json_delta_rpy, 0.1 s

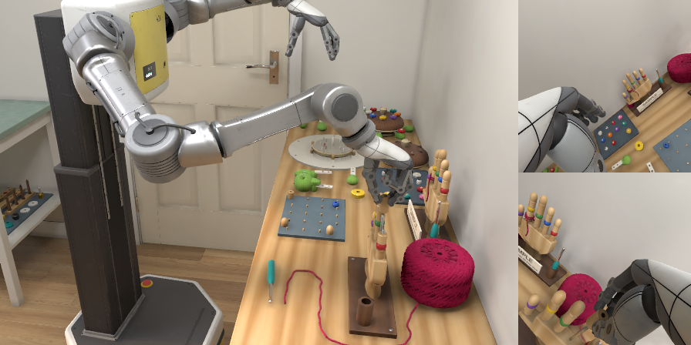R 775 -368 254, 3 1 -100, 97 24 3, 10, tips 16 37 134, 26 65 135, 7 62 135, -12 47 60. L 556 85 440, 0 0 -100, -100 0 0, 104, tips 9 10 133, 25 -112 135, 6 -113 135, -11 -113 131. Base. Camera 720 -1289 731, -20 88 -43, 98 22 0

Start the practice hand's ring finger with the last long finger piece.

{"right": {"position": {"x": -0.4, "y": -0.2, "z": -1.4}, "rotation": {"roll": -0.1, "pitch": 0.0, "yaw": 0.0}, "grip": 0.00}}
